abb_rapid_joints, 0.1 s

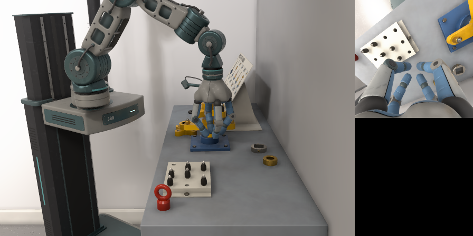R joints 37 -58 28 102 0 51 -27, 564 39 127, 0 0 -100, 68 74 0, 25, tips 0 -22 158, 22 0 158, 0 22 157, -22 0 158. Torso joints 574. Base. Camera 1111 -841 482, -59 76 -29, 80 60 -4
MoveAbsJ [37.3,-57.9,27.6,101.6,0.0,51.0,-26.8], vmax, fine, tool0;
g_MoveTo 24.7;
Set_thumb [0.0,-21.6,157.8];
Set_index [22.4,0.0,157.8];
Set_middle [0.0,22.2,157.1];
Set_ring [-22.1,0.0,157.8];
Set_torso [573.6];
Set_base [0.0,0.0,0.0];

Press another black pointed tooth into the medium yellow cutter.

MoveAbsJ [41.0,-56.8,30.9,103.9,-0.1,45.4,-32.6], vmax, fine, tool0;
Set_index [22.3,0.0,157.9];
Set_middle [0.0,22.5,156.6];
Set_ring [-22.0,0.0,157.9];
